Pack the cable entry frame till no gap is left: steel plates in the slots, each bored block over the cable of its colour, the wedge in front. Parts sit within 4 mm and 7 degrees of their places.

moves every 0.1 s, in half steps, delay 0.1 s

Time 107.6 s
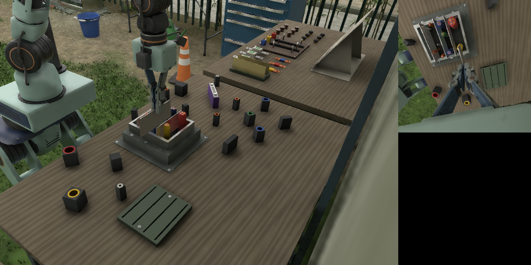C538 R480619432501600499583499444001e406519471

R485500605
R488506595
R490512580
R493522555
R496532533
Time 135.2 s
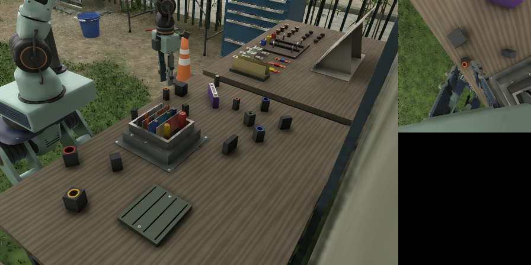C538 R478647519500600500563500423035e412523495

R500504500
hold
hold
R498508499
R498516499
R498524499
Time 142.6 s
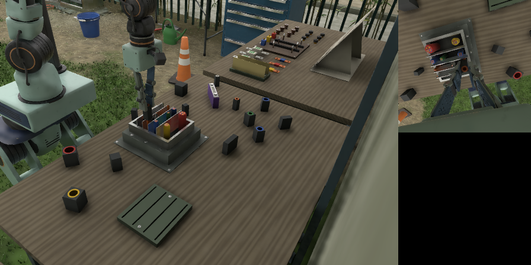C538 R470628443500600500444500417018e397516471

R500510500
R500510500
R500510500
R500512500
R500512500
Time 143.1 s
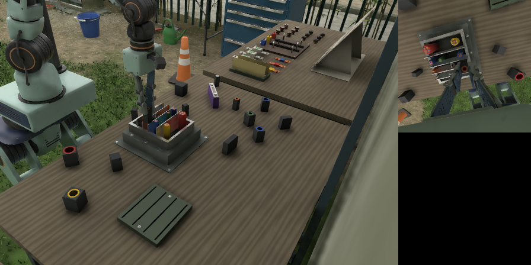C538 R470631443500600500444500417018e399517471

R500510500
R500510500
R500510500
R500512500
R500512500
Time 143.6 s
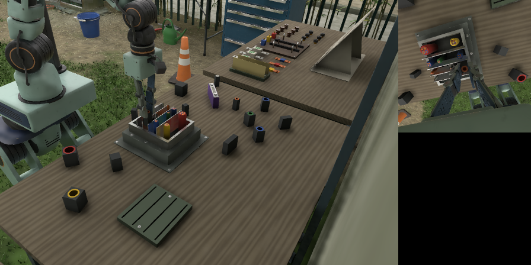C538 R470633443500600500444500417018e400517471

R500510500
R500510500
R500510500
R500510500
R500510500
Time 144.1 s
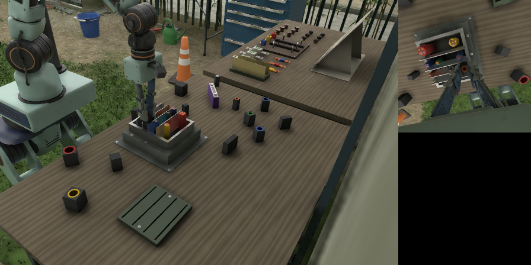C538 R470637443500600500444500417018e402518471

R500510500
R500510500
R500506500500502500510
R500502500500502500507
hold
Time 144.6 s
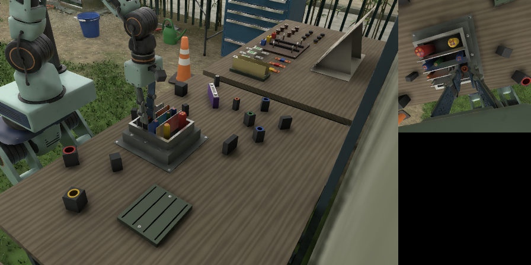C538 R470639443500600500443500418022e403518471

hold
hold
hold
hold
hold
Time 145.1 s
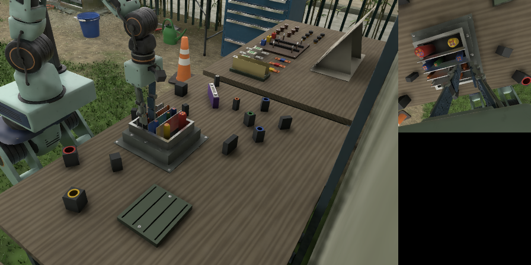C538 R470639443500600500443500418026e403518471

R500488500
R498476499
R493468489500498500500
R485470474500498500529
R469480447500496500500
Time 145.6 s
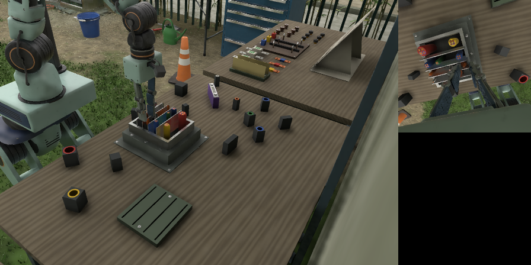C538 R470635442500600500444500417026e401517471

R455490426500494500500
R446496412500490500500
R443500410500488500500
R442500407499486502500
R441502406499486502500
